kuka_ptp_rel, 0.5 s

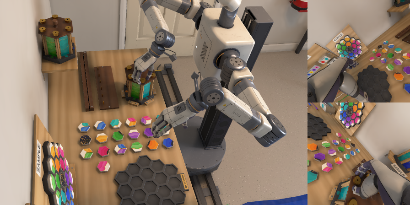R joints 111 10 -99 114 69 -74 90, 441 99 163, 0 0 -100, 94 35 0, 32, tips 14 23 124, 24 70 126, 6 70 125, -10 40 64, -21 39 57. L joints 86 93 -50 105 92 -89 13, 429 499 308, 0 0 -100, -100 0 0, 96, tips 15 12 123, 21 -106 124, 4 -106 125, -13 -107 122, -28 -104 102. Torso joints 624. Base. Camera 723 1140 1197, -22 -64 -74, -97 21 11

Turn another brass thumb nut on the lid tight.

R: PTP_REL {A1 -0.06, A2 6.58, A3 1.83, A4 -1.98, A5 5.57, A6 10.79, A7 -23.97}
R: GRIP(34.1)
R: SET_index({index_x 0.1, index_y 2.2, index_z 0.2})
R: SET_middle({middle_x 0.0, middle_y 1.2, middle_z 0.1})
R: SET_ring({ring_x 0.2, ring_y -0.5, ring_z 1.2})
L: PTP_REL {A1 -0.03, A2 -0.21, A3 0.00, A4 0.06, A5 -0.17, A6 -0.05, A7 0.19}
